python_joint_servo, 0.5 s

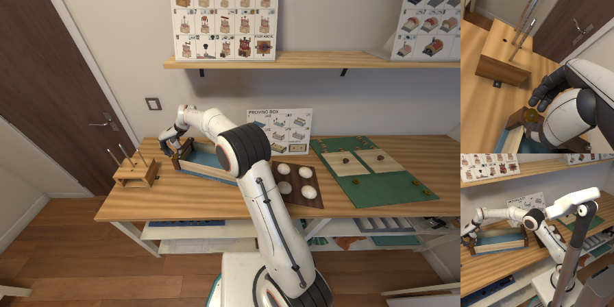R joints -32 38 73 19 51 -71, 637 469 1016, 0 -1 -100, 34 94 -1, 30, tips 21 40 177, 34 92 178, 9 92 178, -14 57 94, -30 56 85. Torso joints 544. Base. Head 0 44. Camera 24 158 1615, 72 0 -70, 0 -100 0
arm.servo_j([-0.552, 0.659, 1.278, 0.328, 0.882, -1.232])
arm.gripper.move(0.030)
arm.move_thumb(0.021, 0.040, 0.177)
arm.move_index(0.034, 0.092, 0.178)
arm.move_middle(0.009, 0.092, 0.178)
arm.move_ring(-0.014, 0.057, 0.094)
arm.move_little(-0.030, 0.056, 0.085)
torso.move(0.544)
base.move(0.000, 0.000, 0.000)
head.move(0.001, 0.767)

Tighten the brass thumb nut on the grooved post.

arm.servo_j([-0.501, 0.913, 0.868, 0.233, 1.457, -1.879])
arm.gripper.move(0.023)
arm.move_thumb(0.021, 0.046, 0.177)
arm.move_index(0.034, 0.089, 0.179)
arm.move_middle(0.009, 0.087, 0.178)
arm.move_little(-0.031, 0.056, 0.084)
